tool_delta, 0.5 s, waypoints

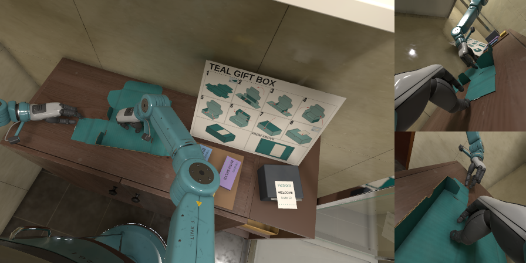R -176 780 373, 1 100 0, -95 1 30, 13, tips 15 28 124, 15 67 125, 7 43 74. L -377 772 399, 52 84 16, -80 55 -24, 12, tips 15 -28 124, 15 -66 126, 6 -43 74. Base. Camera 797, 8 90 43, 100 -8 0

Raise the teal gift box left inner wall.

R502498512502501500506t499499500i499511502m500500500 L503492506500500500502t500501500i500500500m500500500
